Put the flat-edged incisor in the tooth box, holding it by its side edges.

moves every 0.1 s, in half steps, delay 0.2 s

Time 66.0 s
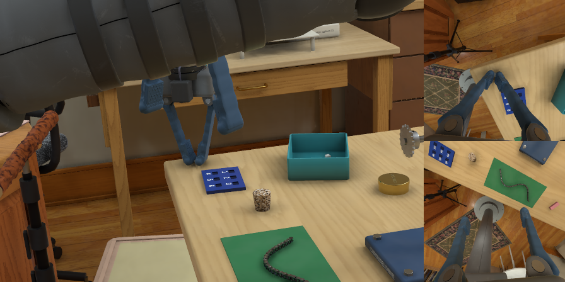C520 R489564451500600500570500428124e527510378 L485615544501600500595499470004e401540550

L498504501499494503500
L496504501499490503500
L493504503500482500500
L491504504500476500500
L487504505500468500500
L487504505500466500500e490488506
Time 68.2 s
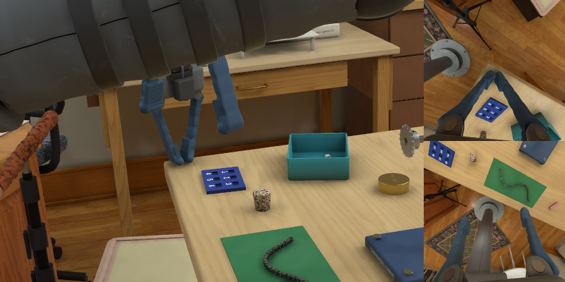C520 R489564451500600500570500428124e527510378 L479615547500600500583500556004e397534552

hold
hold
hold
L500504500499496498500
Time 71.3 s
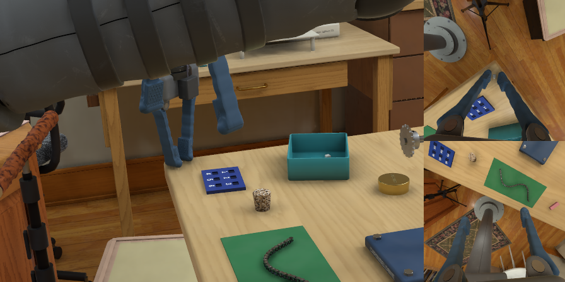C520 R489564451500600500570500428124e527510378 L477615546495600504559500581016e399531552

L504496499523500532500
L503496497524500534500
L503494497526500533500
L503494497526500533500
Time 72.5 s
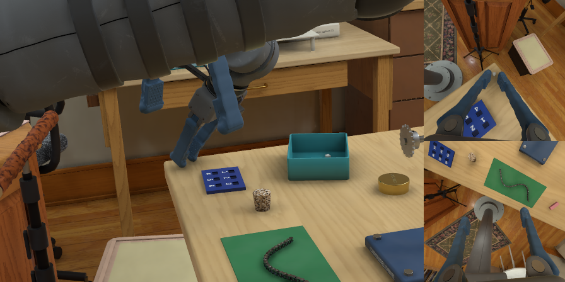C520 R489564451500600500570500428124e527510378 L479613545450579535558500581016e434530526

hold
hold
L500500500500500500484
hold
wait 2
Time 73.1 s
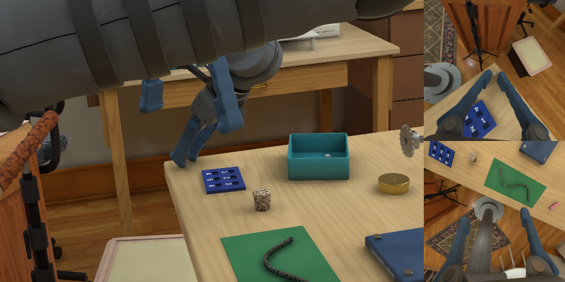C520 R489564451500600500570500428124e527510378 L479613545450579536558500581011e434530526

L501500502
L500502504
L498502505
L496502506
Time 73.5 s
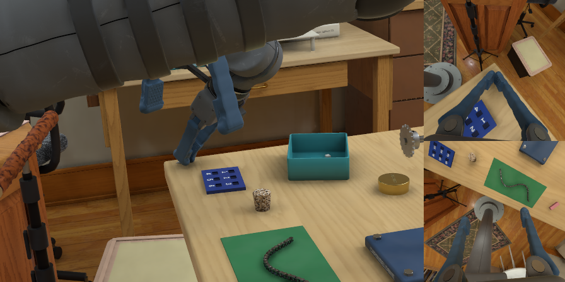C520 R489564451500600500570500428124e527510378 L479613545450579536558500581000e434531526

hold
L497502503
L494502502
L493502505
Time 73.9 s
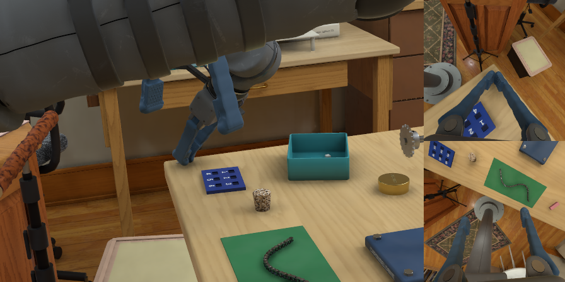C520 R489564451500600500570500428124e527510378 L478613546450579536558500581000e433531526

L491500505
L491500505
L490500506
L490500506
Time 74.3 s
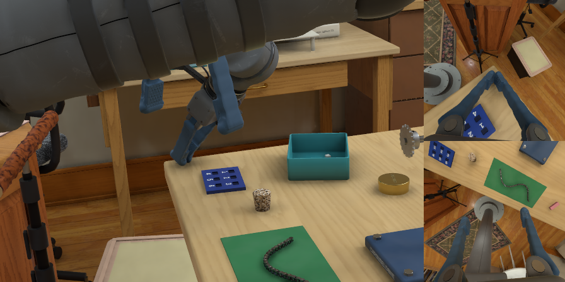C520 R489564451500600500570500428124e527510378 L477613547450579536558500581000e432530528

L490500506
L491500505
L491500504
L491500504
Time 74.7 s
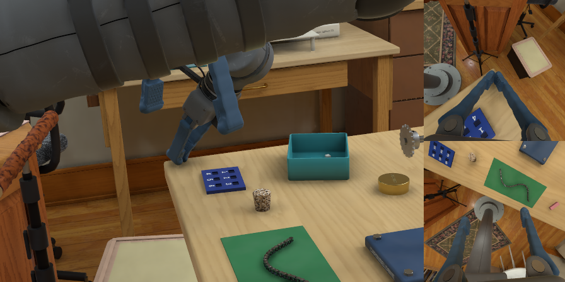C520 R489564451500600500570500428124e527510378 L475613548450579536558500581000e431530530

L490500506
L490500506
L491500505
L493500503
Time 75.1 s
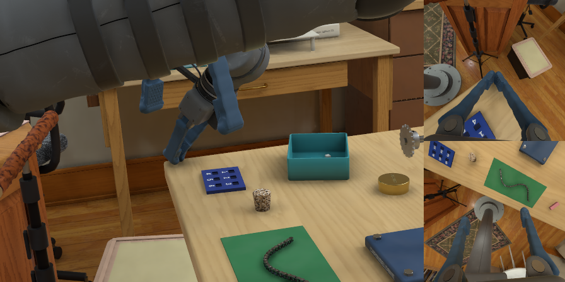C520 R489564451500600500570500428124e527510378 L473613549450579536558500581000e429529531

hold
hold
hold
hold
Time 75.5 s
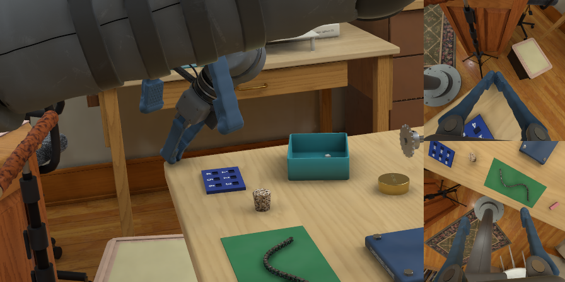C520 R489564451500600500570500428124e527510378 L472613549450579536558500581000e429529532

L502498499500498500513
L504498499
hold
hold
hold
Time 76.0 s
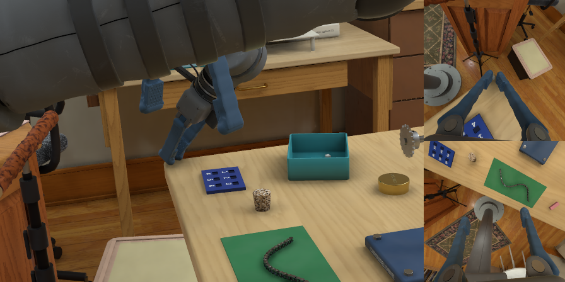C520 R489564451500600500570500428124e527510378 L473613549450579536557500582013e429529531

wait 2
L499500498496500495500
L500500500495496491500
L500500500489492483503
L501502502484488476500
L501502502482484470500
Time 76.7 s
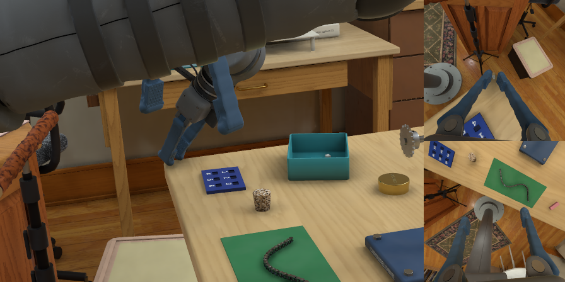C520 R489564451500600500570500428124e527510378 L473613549452581533556500583013e427528534

L500504500479482467500
L502504499480482465500
L501504497480482465500
L501504497482482464500
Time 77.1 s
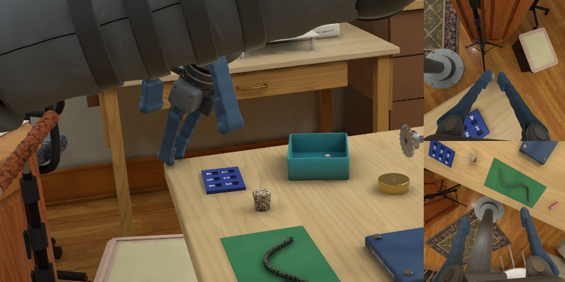C520 R489564451500600500570500428124e527510378 L473614549465591520548500587016e415527543

L501504497482482464500
L502504499485484465500
L502502499487484466500
L502502499490488474500
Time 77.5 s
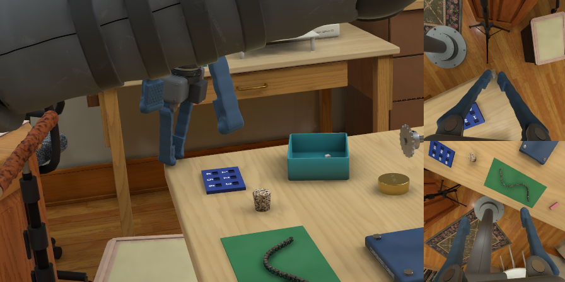C520 R489564451500600500570500428124e527510378 L473614548484598507539500592016e402529551

L500500500493492481500
L500500500496496489500
hold
L500500500
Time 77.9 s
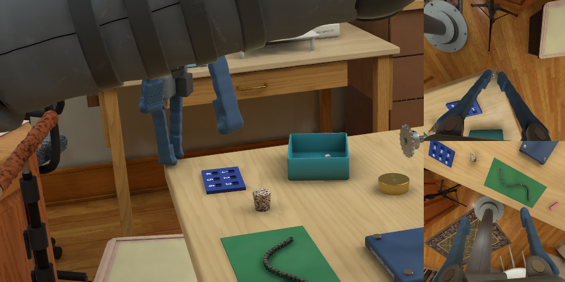C520 R489564451500600500570500428124e527510378 L473614548499600501532500595016e393530554

hold
hold
L500502500500498500491
L500502500500496500500
hold
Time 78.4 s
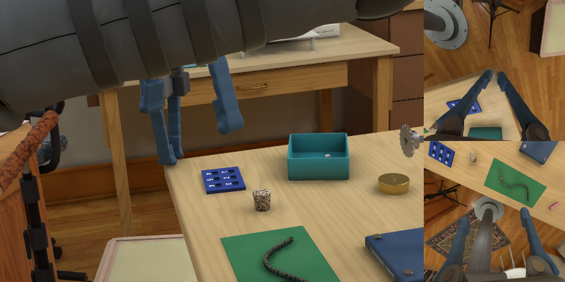C520 R489564451500600500570500428124e527510378 L473614548500600500532499595016e392531554

hold
L502502499
hold
L501504502500502500500
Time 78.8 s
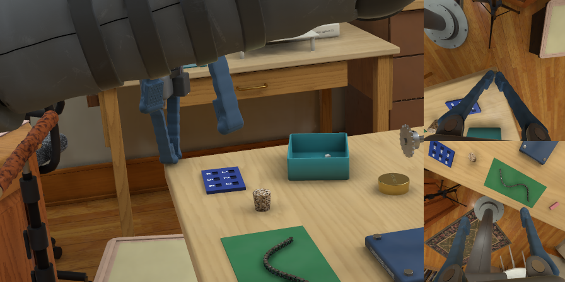C520 R489564451500600500570500428124e527510378 L473615548500600500530499595004e392531554

L501502502500504500500
L500502504500508500500
L500502506500514500500
L500502504500518500500
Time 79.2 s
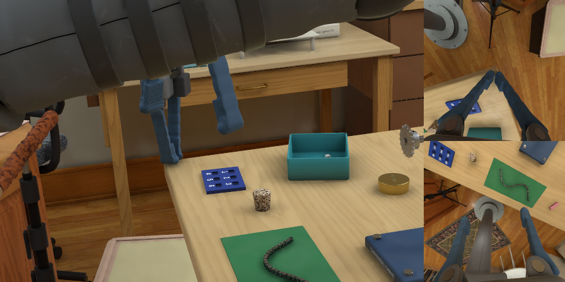C520 R489564451500600500570500428124e527510378 L474615548500600500531499595003e392531554

L500502500500520500500
L499502496500520500500
L497502493500520500500
L495504493500522500500
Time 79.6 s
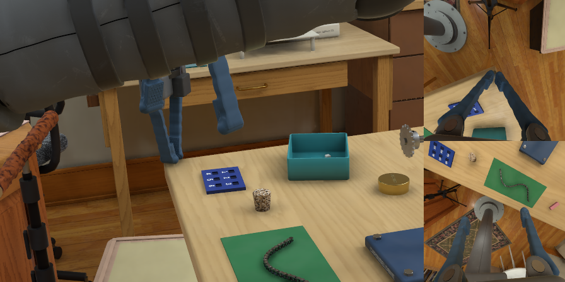C520 R489564451500600500570500428124e527510378 L474615549500600500541499591004e392532554

L495502493500522500500
L495504493498522501500
L498504494498522501500
L499502498500522500500
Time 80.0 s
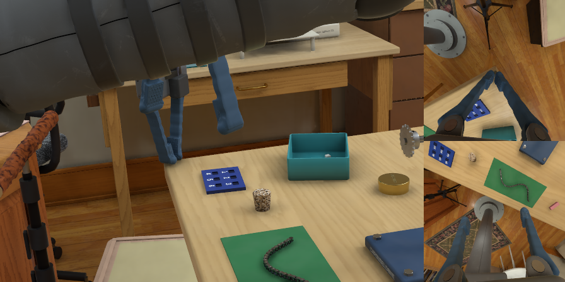C520 R489564451500600500570500428124e527510378 L473615548501600501553499585004e391532555

L503502501500520500500
L503502503500516500500
L503502503500510500500
L503502501500506500500
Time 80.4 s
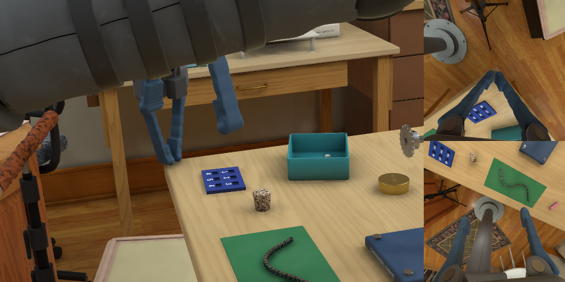C520 R489564451500600500570500428124e527510378 L473615548500600500563500578003e391533555

hold
hold
hold
L500502500500500500511
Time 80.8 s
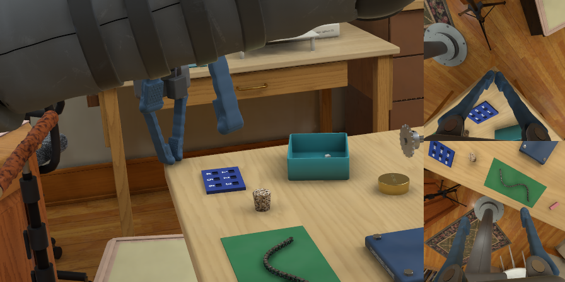C520 R489564451500600500570500428124e527510378 L473615548500600500566500575003e391533555

hold
hold
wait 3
L499502498501500504500
L499500498505498507500
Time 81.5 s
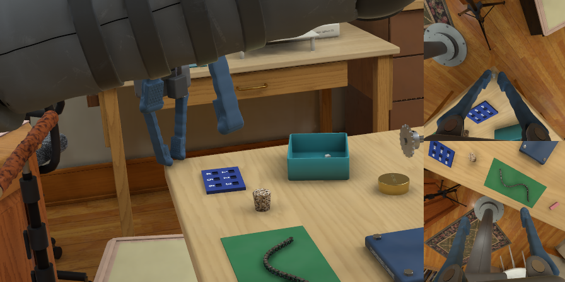C520 R489564451500600500570500428124e527510378 L474615548501600500566499575016e391533555

L499498498509498512500
L499496498515496518500e546476485
L500496500519496523500
L500496500523496527500
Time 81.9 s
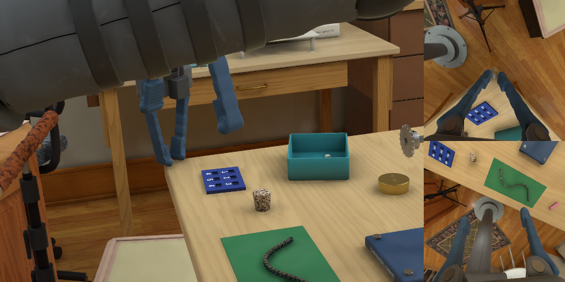C520 R489564451500600500570500428124e527510378 L473615548496600503565500576017e396531553

L501496502525494531500
L502496499527494532500
L502496499527494532500
L502496499525496531500
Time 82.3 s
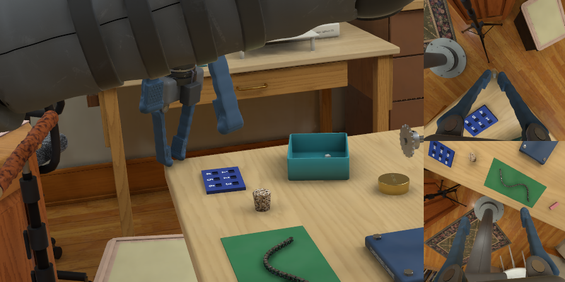C520 R489564451500600500570500428124e527510378 L473614548479596517563500578017e409527547

L502496499525496531500
L502496499525494531500
L502496499525494531500
L502496499522496530500
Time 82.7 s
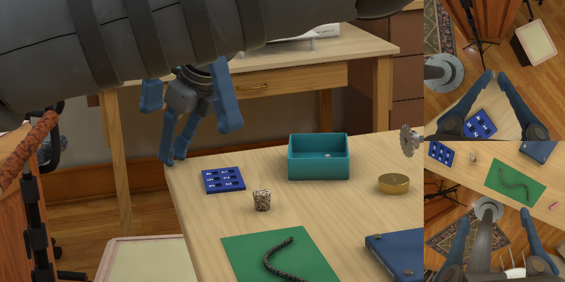C520 R489564451500600500570500428124e527510378 L473613548460587530561500580017e424527536

L502496499518496525500
L502496499513498518500
L502498499509498512500
hold
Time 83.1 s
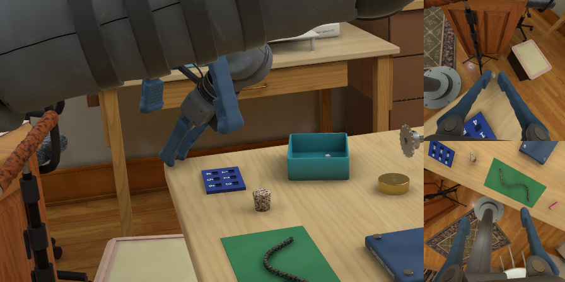C520 R489564451500600500570500428124e527510378 L474613548445574539558500581017e434530526

hold
hold
hold
hold
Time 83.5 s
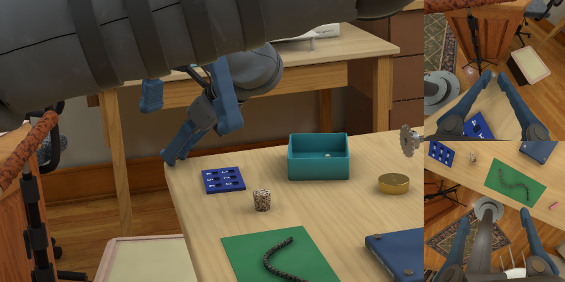C520 R489564451500600500570500428124e527510378 L474612548442571540558500582017e436531524

hold
hold
L500500500500500500483
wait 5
L498500501
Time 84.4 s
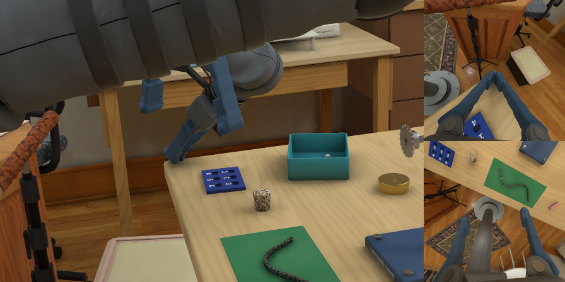C520 R489564451500600500570500428124e527510378 L474612548442571540558500582000e436531524

L496502501
hold
hold
L496502501
L497500503
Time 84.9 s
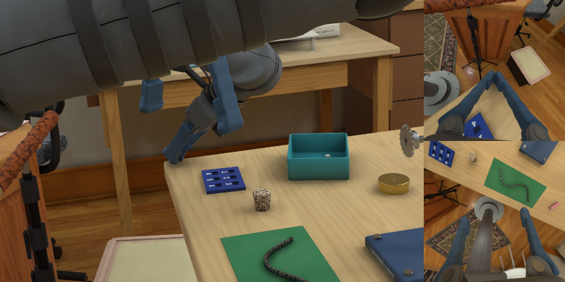C520 R489564451500600500570500428124e527510378 L473613548442571540558500582000e435531524

L495500504
L495500504
L495500504
L495500504
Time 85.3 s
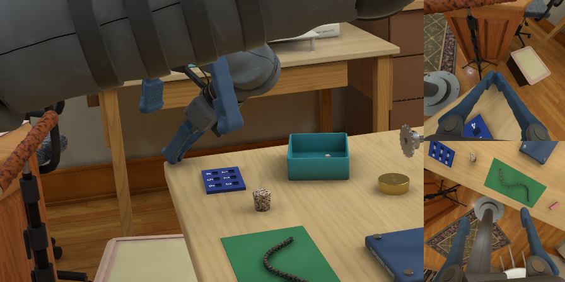C520 R489564451500600500570500428124e527510378 L473613548442571540558500582000e435531525

L494500502
L494500502
L494500502
L494500502
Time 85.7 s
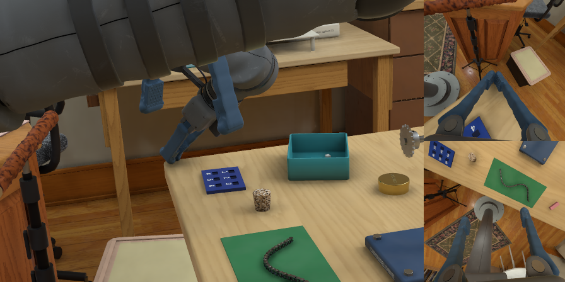C520 R489564451500600500570500428124e527510378 L472613549442571541558500582000e434530526

L495500504
L495500504
hold
L496502501
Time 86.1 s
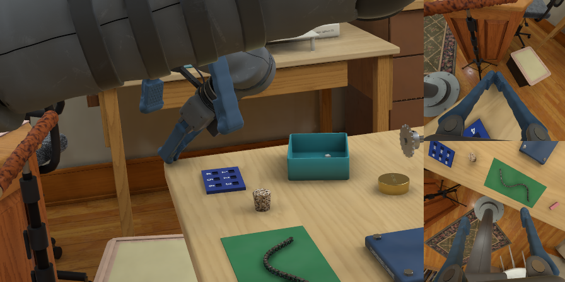C520 R489564451500600500570500428124e527510378 L471613549442571541558500582000e433530527

hold
hold
hold
hold
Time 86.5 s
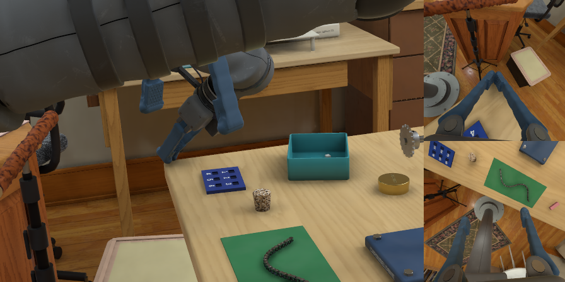C520 R489564451500600500570500428124e527510378 L470613550442571541558500582000e433530527

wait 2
L502498499
L503498497500500500517
hold
L503498497
hold
